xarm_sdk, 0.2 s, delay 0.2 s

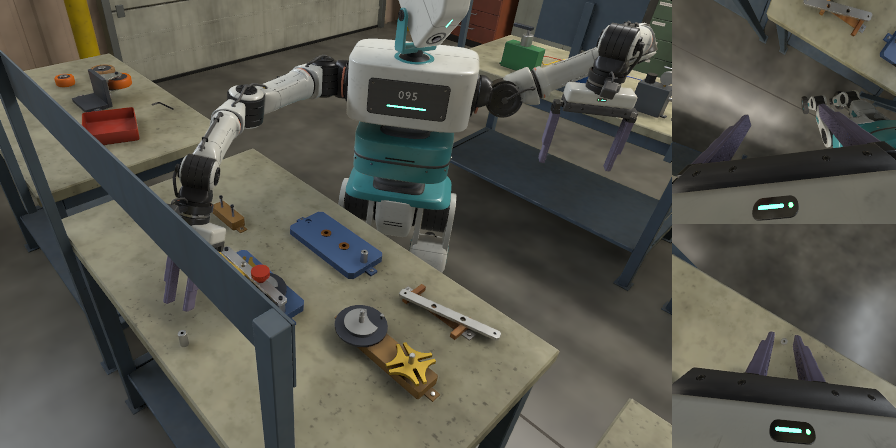R 746 -364 130, 42 -10 -90, -22 -98 0, 36. L 296 393 312, 0 0 -100, 0 -100 0, 128. Base. Camera 1364 60 862, -78 -15 -61, -21 98 3
right.set_servo_cartesian([745.8, -363.6, 129.9, 179.9, -25.8, -12.5])
right.set_gripper_position(236)
left.set_servo_cartesian([296.4, 393.3, 312.4, -180.0, -0.1, 0.0])
left.set_gripper_position(850)
base.move(0.0, 0.0, 0.0)

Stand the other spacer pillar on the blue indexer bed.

right.set_servo_cartesian([752.5, -366.6, 71.8, 180.0, -27.9, -15.4])
left.set_servo_cartesian([296.1, 393.1, 312.6, -180.0, -0.1, 0.0])
